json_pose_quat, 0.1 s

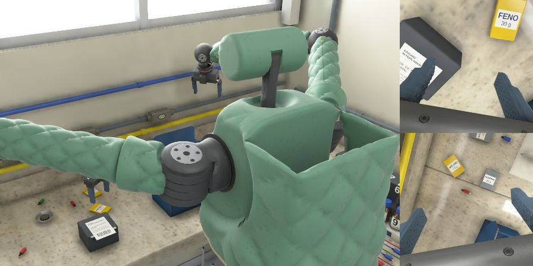R 866 -362 387, 14 -20 -97, -82 -57 0, 110. L 695 260 146, 0 0 -100, 51 -86 0, 77. Base. Camera -693 711 1121, 75 -49 -45, -55 -84 1
{"right": {"position": [0.866, -0.362, 0.387], "rotation": [0.056, 0.879, -0.462, 0.108], "gripper": 0.110}, "left": {"position": [0.695, 0.260, 0.146], "rotation": [0.000, 0.965, 0.263, 0.000], "gripper": 0.077}, "base": [0.000, 0.000, 0.000]}

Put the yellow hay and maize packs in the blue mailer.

{"right": {"position": [0.866, -0.361, 0.387]}, "left": {"position": [0.694, 0.260, 0.146], "rotation": [0.001, 0.965, 0.263, 0.001]}, "base": [0.021, -0.003, 0.001]}
